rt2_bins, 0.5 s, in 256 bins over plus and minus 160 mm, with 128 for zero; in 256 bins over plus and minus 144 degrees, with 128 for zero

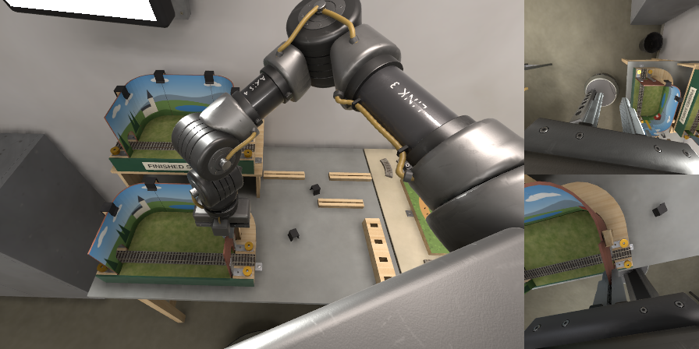R 393 -38 214, 0 0 -100, -37 -93 0, 3. L 330 400 498, 0 -1 -100, 82 -57 0, 31. Base. Head -20 52. Camera 121 -26 769, 58 -21 -79, -34 -94 0

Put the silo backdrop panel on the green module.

0 128 128 119 128 128 128 255 128 128 128 128 128 128 182 128 128 128 128 128
